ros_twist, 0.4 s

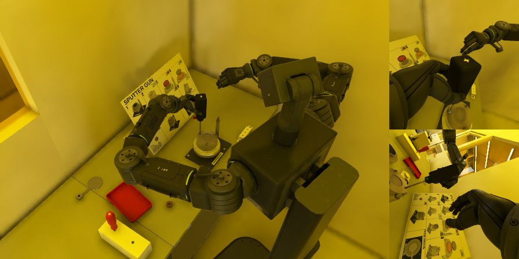R 526 -245 275, 56 35 -75, 9 88 47, 16, tips 13 25 105, 19 54 105, 6 54 105, -8 34 55, -17 32 50. L 489 -82 267, -55 -53 -65, -71 70 3, 37, tips 15 -14 105, 20 -64 105, 5 -63 104, -9 -36 47, -18 -35 43. Base. Camera -237 588 1249, 50 -44 -75, -66 -75 0

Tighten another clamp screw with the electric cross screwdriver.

right_twist: {linear: {x: 0.002, y: 0.000, z: -0.001}, angular: {x: 0.00, y: 0.00, z: 0.00}}
right_gripper: {position: 0.016}
right_thumb: {thumb_x: 0.000, thumb_y: 0.000, thumb_z: 0.000}
right_index: {index_x: 0.000, index_y: 0.000, index_z: 0.000}
right_middle: {middle_x: 0.000, middle_y: 0.000, middle_z: 0.000}
right_ring: {ring_x: 0.000, ring_y: 0.000, ring_z: 0.000}
right_little: {little_x: 0.000, little_y: 0.000, little_z: 0.000}
left_twist: {linear: {x: 0.003, y: 0.001, z: 0.010}, angular: {x: 0.01, y: 0.01, z: 0.34}}
left_gripper: {position: 0.022}
left_thumb: {thumb_x: -0.004, thumb_y: 0.010, thumb_z: 0.004}
left_index: {index_x: 0.001, index_y: -0.006, index_z: 0.003}
left_middle: {middle_x: 0.001, middle_y: -0.002, middle_z: 0.001}
left_ring: {ring_x: 0.000, ring_y: 0.000, ring_z: 0.000}
left_little: {little_x: 0.000, little_y: 0.000, little_z: 0.000}
cmd_vel: {linear: {x: 0.000, y: 0.000}, angular: {z: 0.000}}
